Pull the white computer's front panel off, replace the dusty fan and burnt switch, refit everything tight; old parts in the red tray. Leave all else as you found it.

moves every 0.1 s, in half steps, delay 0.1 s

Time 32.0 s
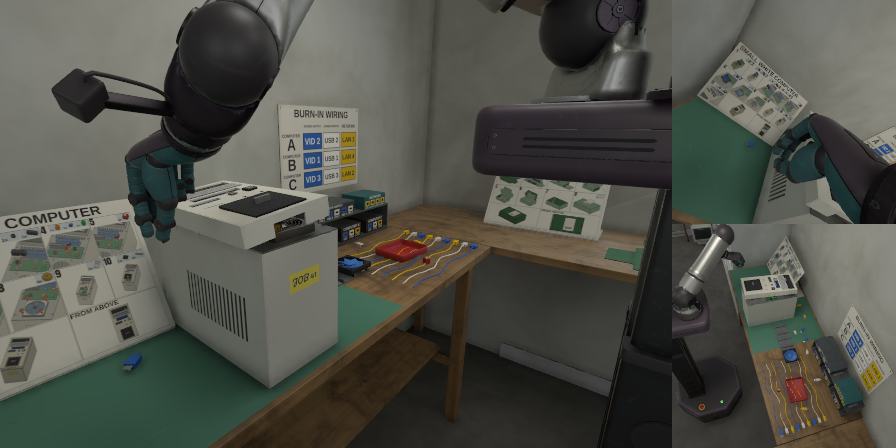C515 R443537356483597519426475562000t515538625i524552626m507552625r490541566l479539560e503432387

R476624429t500505500i499498499
R477626431t502516494i497492496m499492496r500500499l500500499
R477626431t503526488i496487494m498487493r500500497l500500497
R477628433t505532482i495484492m498484490
R475628433t504526487i496487494m498487492r500500497l501500497
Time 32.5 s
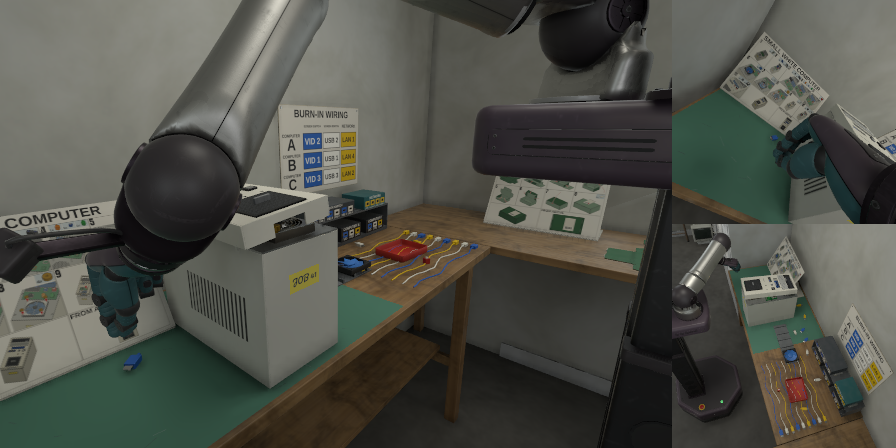C515 R437562342483597519426474563000t516544623i524549625m508550625r490541563l479540558e496455372

R477626435t501514493i497493497m497493496r500500497l501501498
R483618448t501507496i499496498m499496498l501501498
R488610461t502499499i504499499m500501500r500500497l500500498
R496594479t501499499i502500500l500500498
R500580490r500501498l500500498
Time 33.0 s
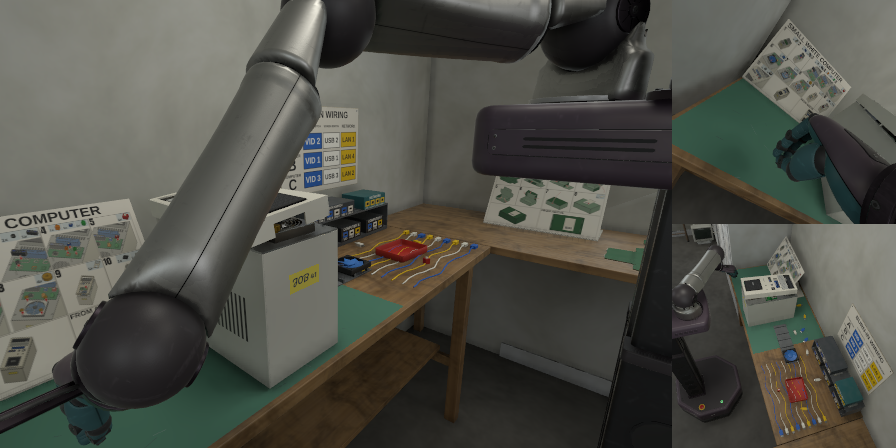C515 R433586333483597519426474563000t515542623i524551625m505550625r490541560l479540554e497479360

R501560496l500501499
R502542498t500501500r499501500
R502522500i499499500m500499500r499500501l500500501
hold
Rr500500501
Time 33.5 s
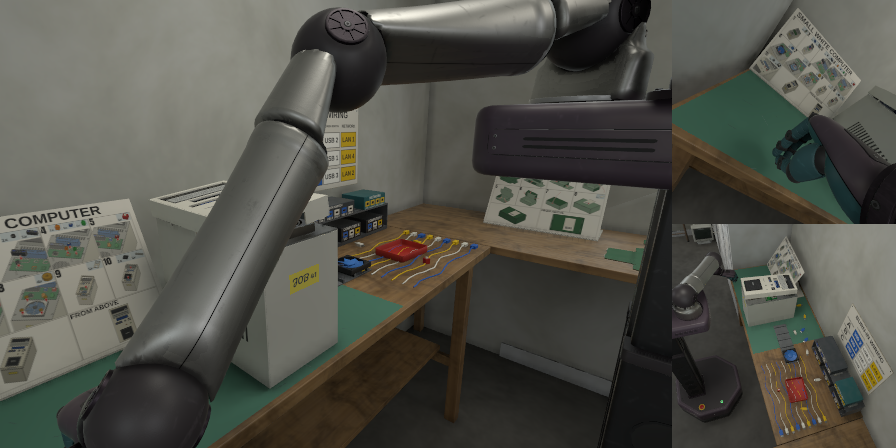C515 R433594332483597519426474563000t515542623i524551626m505550625r490541559l479541554e499487358

Rt500502500i500498499
Ri500498499
Rm501499500
R502494500r500500501
R504478501t500498500i500503500m500503500r500500502l500500501
R505456505t500491501i501510501m500511500l500500503
R512426522500500498500t500486501i501516501m500516500r500500502
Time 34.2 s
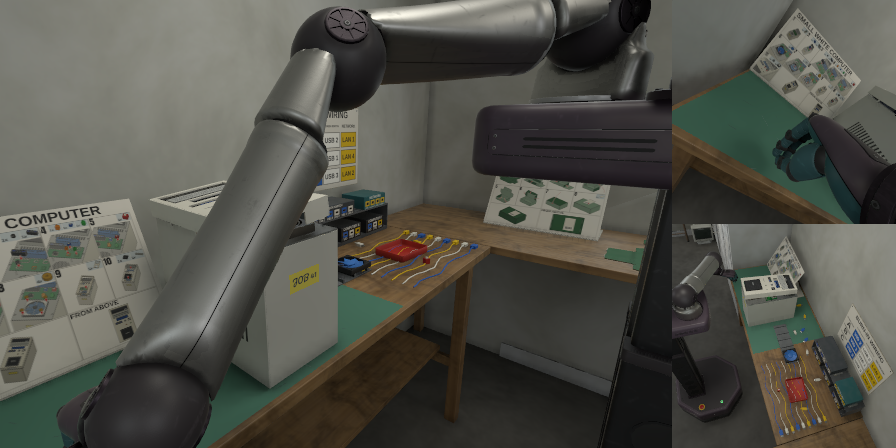C515 R433592332482597519426474563000t515540623i524553625m506554625r490541561l478540555e499485358

R521404544499502496500t500487501i500513500r500500502
R532384573497502491500i499508499r500500502l500500502
R541374590496502489500r500500502e481362606
R547370602496502487500i499501500r500500502
R551368606496504487500l501499501
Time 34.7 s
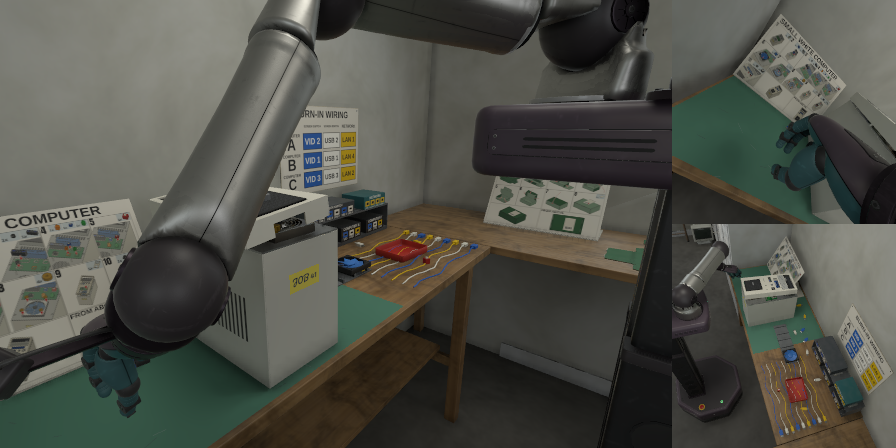C515 R439571345487598517426479564025t515527624i524567625m506566625r490541564l478540558e495461374

R551366606496504487500r500499501
R551366606496504487500r500499501
R551366606496504487500
R553368607494504487500
R552370609494504487500
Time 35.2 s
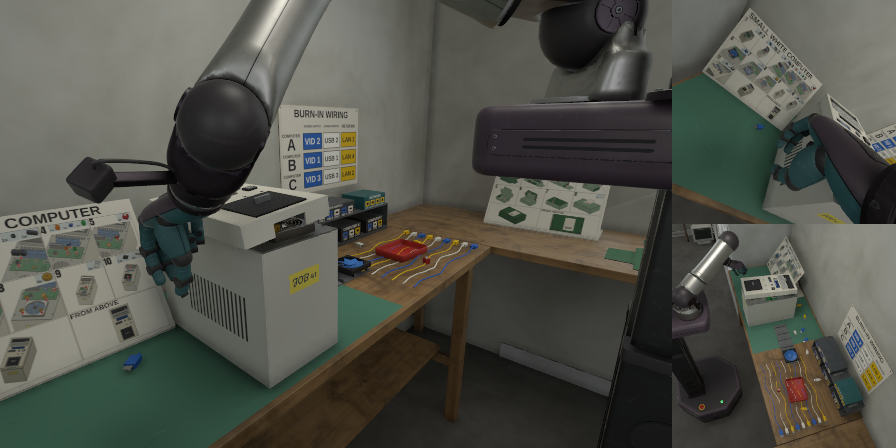C515 R448545365495599514426487566025t515527624i524567625m506567625r490540566l479539559e502434396

R554374611494502487500
R558388620496502487500
R563408631496502487500
R564434633496502487500e604424579
R563460629496502489500
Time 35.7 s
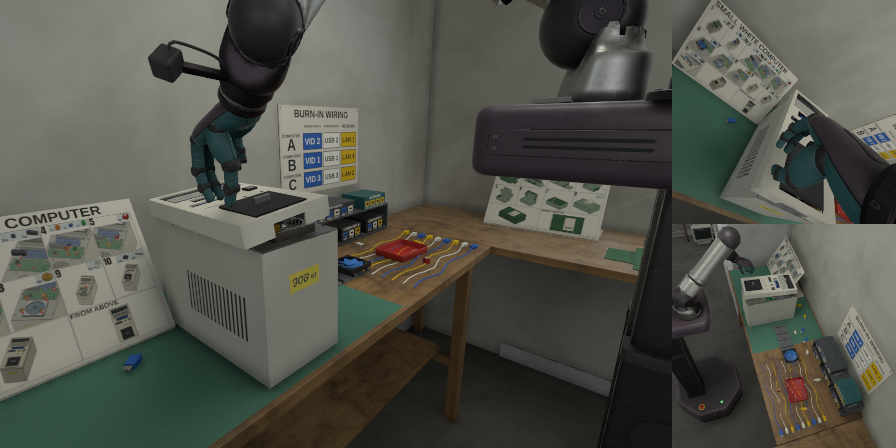C515 R459525389503599511426495567025t515527624i524567625m506567625r490540566l479539559e523412413

R550488600497502491500
R536508571497502493500
R520512538
R511510518
hold
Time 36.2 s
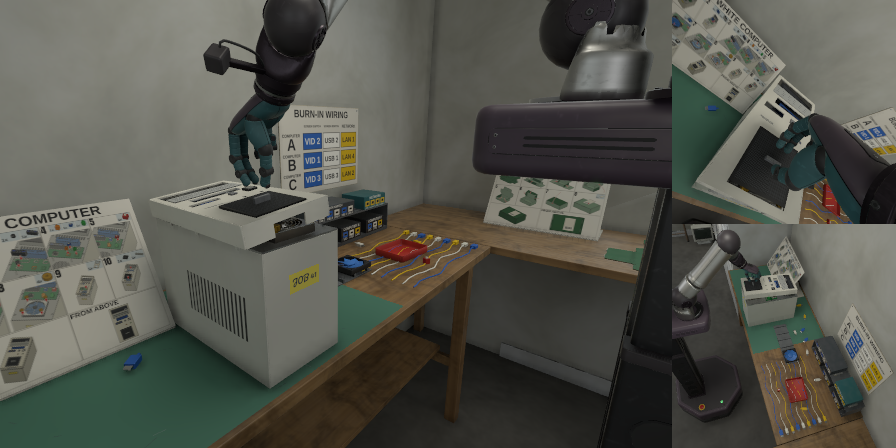C515 R466524403508599509427500568025t515527624i524567625m506567625r490540566l479539559e531408420

hold
hold
hold
R506510501502500502500
R508522501
R510532502502500502500
